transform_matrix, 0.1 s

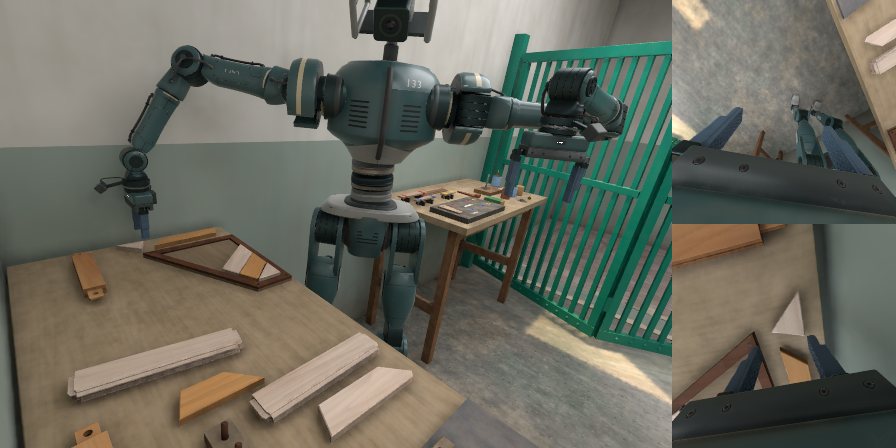R 132 -667 67, 0 0 -100, -68 -74 0, 64. L 304 328 335, 0 0 -100, 0 -100 0, 110. Base. Camera 1032 -48 487, -94 -5 -35, -8 99 9
right matrix: 0.737 -0.676 -0.002 0.132 -0.676 -0.737 -0.004 -0.667 0.001 0.004 -1.000 0.067; gripper: 0.064
left matrix: 1.000 0.000 0.000 0.304 0.000 -1.000 -0.001 0.328 0.000 0.001 -1.000 0.335; gripper: 0.110
base: 0.000 0.000 0.000

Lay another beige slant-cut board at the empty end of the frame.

right matrix: 0.713 -0.701 -0.003 0.131 -0.701 -0.713 -0.016 -0.679 0.009 0.014 -1.000 0.057
